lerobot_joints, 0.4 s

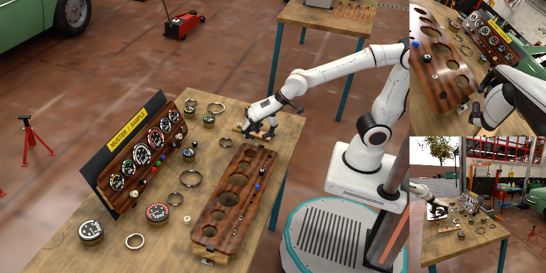R joints -20 -12 128 2 32 -24, 496 204 76, 0 0 -100, 88 47 0, 15, tips 24 41 154, 25 93 156, 9 61 105, -14 57 94, -31 56 84. Torso joints 391. Base. Camera 227 1493 1114, 29 -73 -62, -92 -39 3
{"j1.pos": -20.4, "j2.pos": -11.8, "j3.pos": 128.2, "j4.pos": 2.2, "j5.pos": 31.8, "j6.pos": -23.7, "grip.pos": 11, "thumb_x.pos": 24.4, "thumb_y.pos": 41.2, "thumb_z.pos": 154.2, "index_x.pos": 24.7, "index_y.pos": 92.9, "index_z.pos": 156.4, "middle_x.pos": 8.7, "middle_y.pos": 61.5, "middle_z.pos": 105.2, "ring_x.pos": -13.9, "ring_y.pos": 56.9, "ring_z.pos": 93.8, "little_x.pos": -30.5, "little_y.pos": 55.8, "little_z.pos": 84.4, "t1.pos": 390.8, "forward.pos": 0.0, "left.pos": 0.0, "turn_left.pos": 0.0}

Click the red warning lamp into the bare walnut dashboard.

{"j1.pos": -5.8, "j2.pos": -9.1, "j3.pos": 127.4, "j4.pos": 22.5, "j5.pos": 38.1, "j6.pos": -61.9, "grip.pos": 11, "thumb_x.pos": 24.1, "thumb_y.pos": 40.8, "thumb_z.pos": 154.7, "index_x.pos": 24.6, "index_y.pos": 93.1, "index_z.pos": 156.2, "middle_x.pos": 8.7, "middle_y.pos": 61.6, "middle_z.pos": 105.5, "ring_x.pos": -13.9, "ring_y.pos": 56.8, "ring_z.pos": 93.3, "little_x.pos": -29.8, "little_y.pos": 55.8, "little_z.pos": 84.0, "t1.pos": 390.8, "forward.pos": 0.0, "left.pos": -0.2, "turn_left.pos": 0.0}
